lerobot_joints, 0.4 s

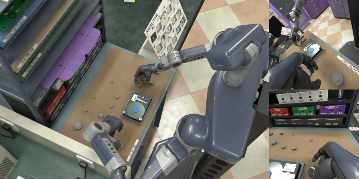R joints 91 47 -125 109 31 -28 63, 423 -122 926, 8 63 -77, 99 -14 -1, 9, tips 15 29 124, 15 64 125, 6 43 74, -10 40 66, -21 39 60. L joints 63 78 -103 92 114 -68 -80, 403 202 984, 0 0 -100, 18 98 0, 24, tips 15 -27 124, 24 -66 125, 7 -66 125, -10 -40 66, -21 -39 60. Torso joints 691. Base. Camera 129 654 2359, 18 -45 -88, -91 -42 3
{"right_j1.pos": 91.4, "right_j2.pos": 46.9, "right_j3.pos": -125.2, "right_j4.pos": 108.6, "right_j5.pos": 30.5, "right_j6.pos": -27.8, "right_j7.pos": 62.8, "right_grip.pos": 10, "right_thumb_x.pos": 14.7, "right_thumb_y.pos": 29.3, "right_thumb_z.pos": 124.2, "right_index_x.pos": 15.1, "right_index_y.pos": 63.6, "right_index_z.pos": 125.4, "right_middle_x.pos": 6.2, "right_middle_y.pos": 43.5, "right_middle_z.pos": 74.3, "right_ring_x.pos": -9.9, "right_ring_y.pos": 40.3, "right_ring_z.pos": 65.9, "right_little_x.pos": -21.4, "right_little_y.pos": 38.8, "right_little_z.pos": 59.7, "left_j1.pos": 62.9, "left_j2.pos": 77.7, "left_j3.pos": -103.0, "left_j4.pos": 91.7, "left_j5.pos": 114.3, "left_j6.pos": -67.6, "left_j7.pos": -80.3, "left_grip.pos": 25, "left_thumb_x.pos": 15.3, "left_thumb_y.pos": -27.3, "left_thumb_z.pos": 124.0, "left_index_x.pos": 24.3, "left_index_y.pos": -66.4, "left_index_z.pos": 125.2, "left_middle_x.pos": 6.6, "left_middle_y.pos": -66.2, "left_middle_z.pos": 124.7, "left_ring_x.pos": -9.8, "left_ring_y.pos": -40.2, "left_ring_z.pos": 66.0, "left_little_x.pos": -21.0, "left_little_y.pos": -38.9, "left_little_z.pos": 59.8, "t1.pos": 691.4, "forward.pos": 0.0, "left.pos": 0.0, "turn_left.pos": 0.0}

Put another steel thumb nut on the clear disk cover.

{"right_j1.pos": 91.6, "right_j2.pos": 46.4, "right_j3.pos": -126.6, "right_j4.pos": 105.9, "right_j5.pos": 30.4, "right_j6.pos": -25.1, "right_j7.pos": 62.0, "right_grip.pos": 10, "right_thumb_x.pos": 14.5, "right_thumb_y.pos": 29.1, "right_thumb_z.pos": 124.5, "right_index_x.pos": 14.8, "right_index_y.pos": 64.3, "right_index_z.pos": 125.5, "right_middle_x.pos": 6.1, "right_middle_y.pos": 43.3, "right_middle_z.pos": 74.3, "right_ring_x.pos": -10.0, "right_ring_y.pos": 40.3, "right_ring_z.pos": 65.9, "right_little_x.pos": -21.5, "right_little_y.pos": 38.9, "right_little_z.pos": 59.6, "left_j1.pos": 62.9, "left_j2.pos": 77.7, "left_j3.pos": -103.0, "left_j4.pos": 91.6, "left_j5.pos": 114.3, "left_j6.pos": -67.6, "left_j7.pos": -80.4, "left_grip.pos": 25, "left_thumb_x.pos": 15.6, "left_thumb_y.pos": -26.7, "left_thumb_z.pos": 124.0, "left_index_x.pos": 24.2, "left_index_y.pos": -66.3, "left_index_z.pos": 125.2, "left_middle_x.pos": 6.3, "left_middle_y.pos": -66.7, "left_middle_z.pos": 124.7, "left_ring_x.pos": -9.9, "left_ring_y.pos": -40.3, "left_ring_z.pos": 65.2, "left_little_x.pos": -20.8, "left_little_y.pos": -38.8, "left_little_z.pos": 59.8, "t1.pos": 691.4, "forward.pos": 0.0, "left.pos": 0.2, "turn_left.pos": 0.0}
